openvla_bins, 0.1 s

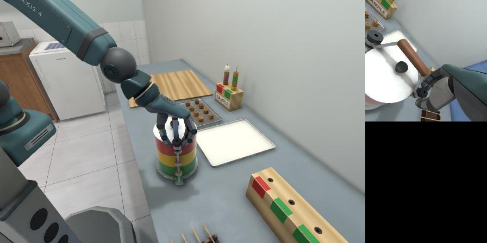R -18 52 518, 5 91 40, 100 -8 6, 30, tips 15 24 125, 24 69 125, 7 69 126. Base. Camera 1382, -2 -81 -58

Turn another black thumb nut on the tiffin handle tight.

128 128 128 120 121 121 47 128 132 128 128 124 128 128 126 128 128 128 128
